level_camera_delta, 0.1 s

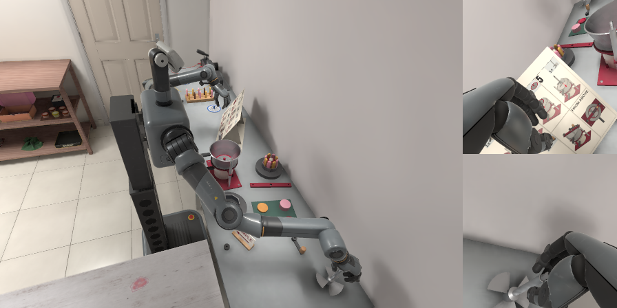R 493 892 338, 0 100 0, 98 0 -19, 21, tips 17 28 123, 25 66 124, 6 66 124, -14 66 121. L -3 777 1275, 0 100 0, -91 0 42, 22, tips 17 -28 123, 25 -66 125, 6 -66 124, -14 -66 121. Base. Camera 1023, 6 68 73, 100 -8 0

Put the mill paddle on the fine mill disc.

R500500500500500500491t500505500i500496500m500496500r500495500 L500500500t500500500i500500500m500499500r500500500 B500500500
